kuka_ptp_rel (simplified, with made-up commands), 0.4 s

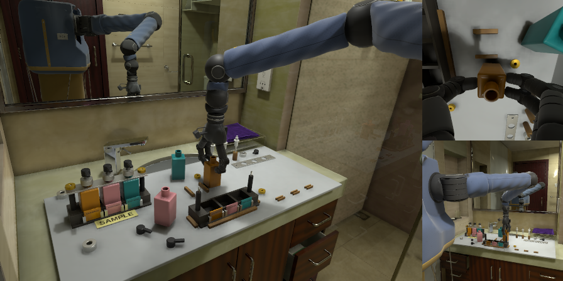R joints 101 45 -120 88 -68 8 146, 833 -396 887, 0 0 -100, 98 -22 0, 48, tips 0 -38 161, 15 32 161, -15 34 160. Torso joints 737. Base. Camera 192 242 1348, 67 -65 -37, -68 -73 6

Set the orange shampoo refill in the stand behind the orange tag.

PTP_REL {A1 0.86, A2 0.25, A3 0.47, A4 0.38, A5 -1.08, A6 0.39, A7 0.00}
GRIP(30.4)
SET_thumb({thumb_x 0.0, thumb_y 10.7, thumb_z -4.3})
SET_index({index_x 0.0, index_y -7.0, index_z -2.8})
SET_middle({middle_x 0.0, middle_y -7.3, middle_z -2.9})
